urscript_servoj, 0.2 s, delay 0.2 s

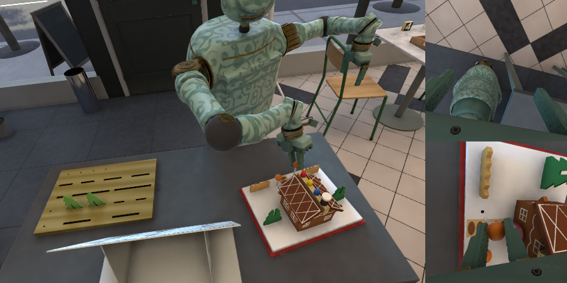R joints 102 22 -107 121 93 -94 41, 432 -55 91, 34 0 -94, 94 1 34, 23. L joints 137 103 -112 132 146 -137 144, 298 433 200, 0 0 -100, 88 -48 0, 110. Torso joints 297. Base. Camera 736 -600 763, -61 40 -69, 60 80 -7
servoj([1.7837, 0.3860, -1.8686, 2.1050, 1.6243, -1.6458, 0.7207]) # right
rq_move(202) # right
servoj([2.3963, 1.7932, -1.9538, 2.3040, 2.5545, -2.3850, 2.5202]) # left
rq_move(0) # left
set_torso([0.297])
set_base([0.000, 0.000, 0.0000])

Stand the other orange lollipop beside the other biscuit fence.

servoj([1.7360, 0.3776, -1.8923, 2.0835, 1.5540, -1.6304, 0.7191]) # right
rq_move(209) # right
set_base([0.000, 0.000, 0.0005])
